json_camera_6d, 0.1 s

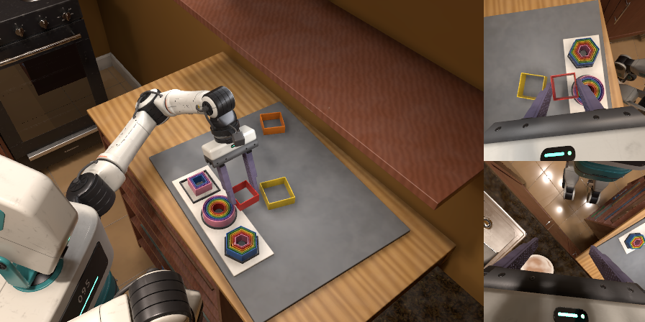R -90 330 692, 0 66 75, 21 -74 64, 128. L 3 82 1151, 22 84 49, -83 43 -36, 59. Base. Camera 1911, 0 -66 -75
{"right": {"position": [-0.090, 0.330, 0.692], "rotation": [-0.978, -0.156, 0.141, 0.210, -0.738, 0.641], "gripper": 0.128}, "left": {"position": [0.003, 0.082, 1.151], "rotation": [0.515, 0.330, -0.791, -0.829, 0.429, -0.360], "gripper": 0.059}, "base": [0.000, 0.000, 0.000]}

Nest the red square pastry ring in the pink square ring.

{"right": {"position": [-0.090, 0.330, 0.692], "rotation": [-0.978, -0.155, 0.142, 0.210, -0.737, 0.642], "gripper": 0.128}, "left": {"position": [-0.039, 0.063, 1.168], "rotation": [0.506, 0.340, -0.793, -0.838, 0.411, -0.359], "gripper": 0.056}, "base": [0.000, 0.000, 0.000]}
